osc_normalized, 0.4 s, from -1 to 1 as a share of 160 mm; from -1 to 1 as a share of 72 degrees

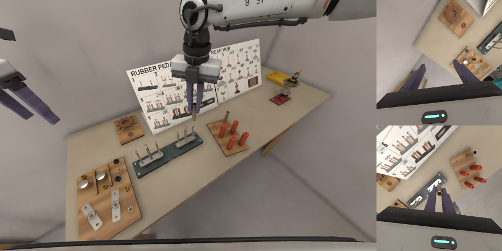R 495 -29 204, 0 0 -100, -33 -95 0, 16. L 434 453 228, 0 0 -100, -22 -97 0, 92. Base. Head -1 48. Camera 149 -1 498, 67 -1 -75, -2 -100 0

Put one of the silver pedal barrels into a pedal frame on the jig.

[-0.129, 0.186, 0.020, 0.002, 0.003, 0.068, 1.00, 0.000, 0.000, 0.000, 0.000, 0.000, 0.000, -0.44, 0.000, 0.000, 0.000, 0.000, 0.000]
